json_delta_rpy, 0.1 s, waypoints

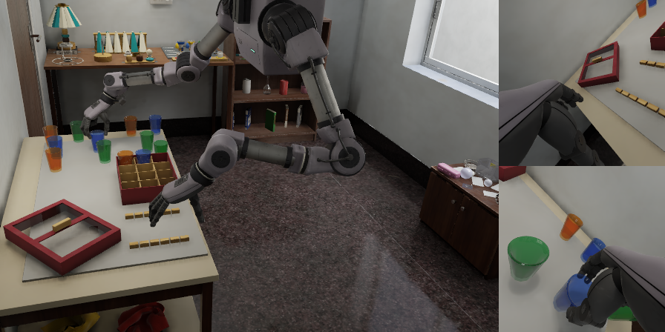R 531 -526 85, 0 0 -100, 97 26 -1, 49, tips 15 14 124, 23 78 125, 5 78 125, -11 40 64, -27 38 58. L 349 320 193, 0 0 -100, -96 28 0, 96, tips 15 12 123, 26 -105 124, 5 -106 125, -16 -106 122, -40 -102 103. Base. Camera 524 1327 862, -30 -84 -45, -95 31 6

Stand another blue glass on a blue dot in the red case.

{"right": {"position": {"x": 0.1, "y": -0.1, "z": 0.4}, "grip": 0.36, "thumb": {"thumb_x": 1.0, "thumb_y": 15.0, "thumb_z": -2.0}, "index": {"index_x": -1.0, "index_y": -8.0, "index_z": -1.0}, "middle": {"middle_x": 0.0, "middle_y": -8.0, "middle_z": -2.0}, "ring": {"ring_x": 0.0, "ring_y": 0.0, "ring_z": -3.9}, "little": {"little_x": 0.0, "little_y": 0.0, "little_z": -1.9}}, "left": {"position": {"x": 0.2, "y": 0.1, "z": -0.1}, "rotation": {"roll": 0.0, "pitch": 0.2, "yaw": 0.3}}, "base": {"forward": -0.1, "left": -0.1, "turn_left": 0.0}}
